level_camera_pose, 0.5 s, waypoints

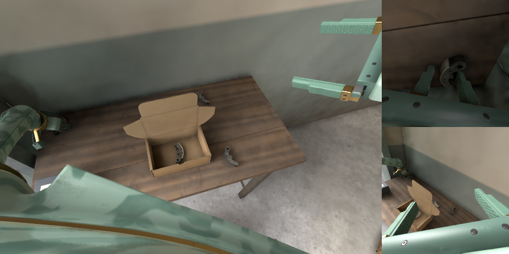R 221 206 286, -72 33 61, 49 -38 78, 110. L -561 664 433, -7 89 45, -99 -11 7, 43. Base. Head 19 57. Camera 684, 0 84 54, 100 0 0
R555551322428533561549462578110 L360666358493589545401489507043 B500500500 E500500

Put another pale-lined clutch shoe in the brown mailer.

L360666359493589545401489507003
